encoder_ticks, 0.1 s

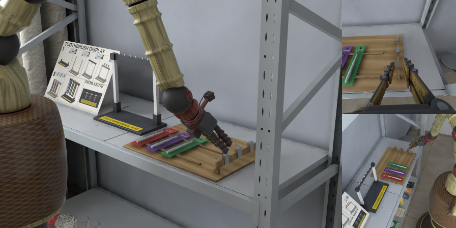R joints 47 38 25 97 -79 -38 -153, 593 -354 109, 70 14 -70, 21 -98 0, 27. Torso joints 255. Base. Camera -355 -1474 707, 53 78 -32, 82 -57 -2
2582,2481,2335,3152,1149,1611,306,27,255,0,0,2048

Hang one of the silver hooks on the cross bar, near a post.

2577,2493,2339,3140,1160,1612,299,27,255,0,0,2048
